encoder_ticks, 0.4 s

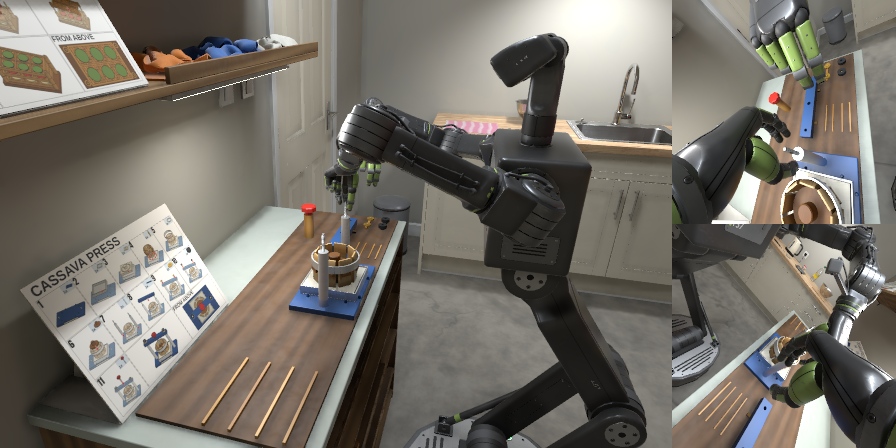R joints 67 59 -47 95 123 -93 -66, 420 -238 250, 3 18 -98, -26 95 17, 37, tips 15 21 124, 24 72 125, 6 73 126, -10 40 66, -21 39 59. L joints 116 10 -112 95 95 -39 32, 463 -108 224, 0 1 -100, -57 82 1, 38, tips 15 -20 125, 24 -73 125, 6 -72 126, -10 -41 60, -22 -40 55. Torso joints 432. Base. Camera 161 1078 699, 25 -88 -40, -96 -27 0
2808,2719,1516,3131,3447,992,1294,37,15,21,124,24,72,125,6,73,126,-10,40,66,-21,39,59,3369,2160,773,3128,3133,1601,2414,38,15,-20,125,24,-73,125,6,-72,126,-10,-41,60,-22,-40,55,432,0,0,2048

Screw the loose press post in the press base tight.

2948,2514,1383,2985,3445,816,1111,37,15,20,124,24,72,125,6,73,125,-10,40,66,-21,39,59,3424,2296,772,3240,3156,1604,2379,36,15,-21,125,24,-73,126,6,-72,125,-10,-39,64,-21,-39,59,431,0,0,2048
